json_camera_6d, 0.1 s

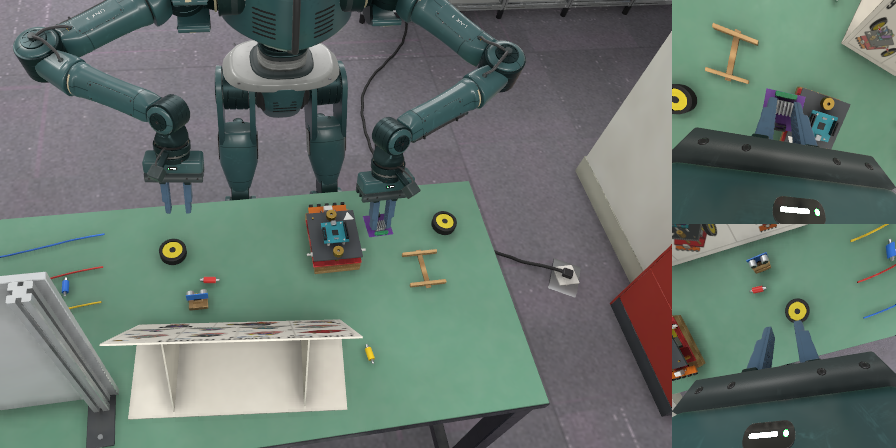R -323 -36 1240, -7 79 61, -99 1 -12, 29. L 96 -3 1304, -6 81 59, -95 12 -27, 21. Base. Camera 1194, 9 -55 -83
{"right": {"position": [-0.323, -0.036, 1.240], "rotation": [0.101, 0.611, -0.785, -0.992, 0.005, -0.124], "gripper": 0.029}, "left": {"position": [0.096, -0.003, 1.304], "rotation": [0.293, 0.576, -0.763, -0.954, 0.123, -0.274], "gripper": 0.021}, "base": [0.000, 0.000, 0.000]}

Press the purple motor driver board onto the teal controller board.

{"right": {"position": [-0.324, -0.036, 1.240], "rotation": [0.101, 0.611, -0.785, -0.992, 0.006, -0.123], "gripper": 0.029}, "left": {"position": [0.036, -0.006, 1.300], "rotation": [0.227, 0.562, -0.795, -0.973, 0.089, -0.215], "gripper": 0.000}, "base": [0.000, 0.000, 0.000]}
